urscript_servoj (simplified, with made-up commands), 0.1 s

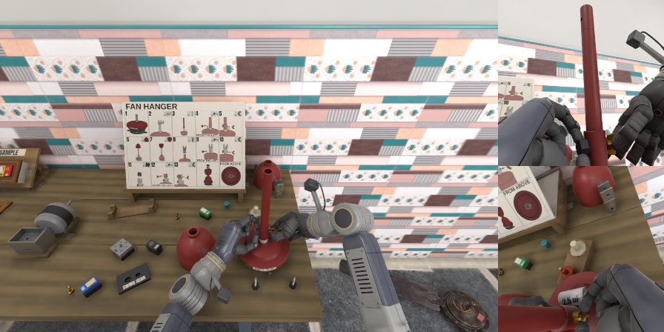R joints 20 27 -24 92 44 -84 54, 525 -56 847, -14 85 -51, 86 -15 -48, 3, tips 13 33 106, 19 57 107, 6 45 62, -10 43 56, -22 42 51. L joints 35 5 -52 83 132 -28 -97, 535 -27 849, 51 -79 -34, -58 -3 -81, 5, tips 17 -33 107, 20 -61 109, 6 -45 63, -10 -43 56, -22 -41 51. Torso joints 500. Base. Head 0 36. Camera 121 0 1377, 81 0 -59, 0 -100 0
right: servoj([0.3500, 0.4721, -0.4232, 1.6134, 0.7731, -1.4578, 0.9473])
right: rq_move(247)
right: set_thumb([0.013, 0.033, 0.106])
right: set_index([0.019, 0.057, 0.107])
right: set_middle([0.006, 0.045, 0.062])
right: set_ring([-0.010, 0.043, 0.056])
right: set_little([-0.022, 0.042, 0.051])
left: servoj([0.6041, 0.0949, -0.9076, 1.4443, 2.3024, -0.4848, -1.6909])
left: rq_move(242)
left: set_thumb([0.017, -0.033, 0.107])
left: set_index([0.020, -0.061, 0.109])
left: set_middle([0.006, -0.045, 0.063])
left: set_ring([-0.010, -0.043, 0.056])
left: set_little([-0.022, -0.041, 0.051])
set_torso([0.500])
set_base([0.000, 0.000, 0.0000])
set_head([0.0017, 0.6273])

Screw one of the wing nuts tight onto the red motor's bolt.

right: servoj([0.3501, 0.4688, -0.4242, 1.6188, 0.7715, -1.4580, 0.9472])
right: rq_move(237)
right: set_thumb([0.013, 0.031, 0.107])
right: set_index([0.019, 0.059, 0.107])
left: servoj([0.6050, 0.0893, -0.9069, 1.4457, 2.3032, -0.4953, -1.7015])
left: rq_move(255)
left: set_thumb([0.015, -0.043, 0.103])
left: set_index([0.021, -0.045, 0.098])
left: set_ring([-0.010, -0.043, 0.055])
left: set_little([-0.021, -0.041, 0.051])
set_base([0.000, 0.000, -0.0003])
